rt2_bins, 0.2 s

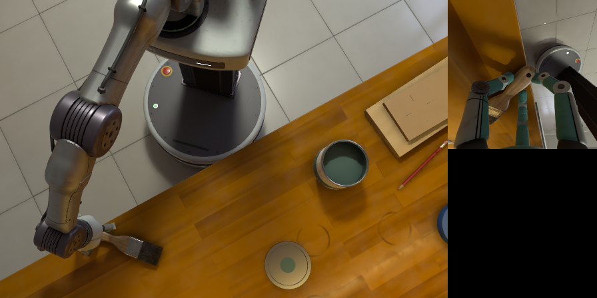R 551 -62 920, 0 0 -100, -100 -5 0, 27, tips 0 -22 123, 17 10 122, -17 10 121. Camera 435 219 1915, -15 -5 -99, -28 96 -1

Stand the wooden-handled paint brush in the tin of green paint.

0 126 139 150 128 120 143 229 128 128 128 129 127 128 128 128 128
